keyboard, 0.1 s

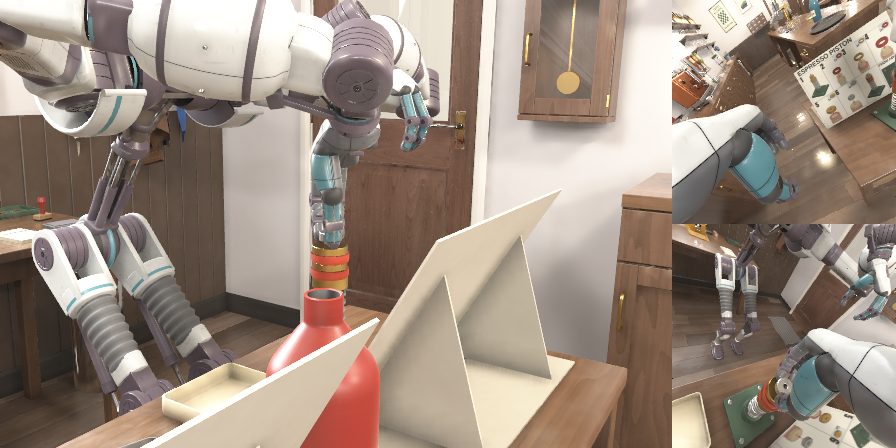R -6 197 897, -1 100 0, -8 0 100, 20, tips 19 37 153, 34 77 154, 8 79 154. L 106 101 1274, 0 100 0, -84 0 54, 57, tips 21 -20 153, 30 -96 155, 6 -97 155. Base. Camera 408, 0 20 98, 100 -1 0

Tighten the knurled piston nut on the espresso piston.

R> r1 e12 x15
